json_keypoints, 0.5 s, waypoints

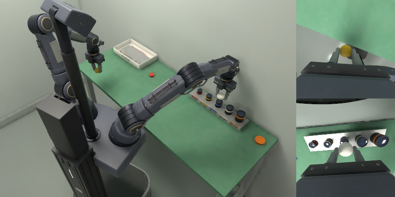R 524 -489 973, 0 0 -100, -30 -95 0, 46. L 349 256 981, 0 1 -100, 0 -100 -1, 38. Base. Camera -549 -680 2002, 59 37 -72, 52 -86 -2
{"right": {"points": [524.1, -489.5, 1092.7, 533.5, -457.3, 972.8, 513.6, -520.7, 972.6]}, "left": {"points": [349.1, 255.6, 1101.4, 349.4, 227.3, 981.3, 349.4, 285.4, 981.6]}, "base": [0.0, 0.0, 0.000]}

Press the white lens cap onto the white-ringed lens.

{"right": {"points": [506.4, -549.7, 1088.9, 516.0, -521.4, 969.3, 499.2, -575.7, 968.6]}, "left": {"points": [350.5, 257.4, 1101.2, 349.5, 232.9, 981.3, 349.5, 281.3, 981.2]}, "base": [0.0, -0.2, 0.000]}
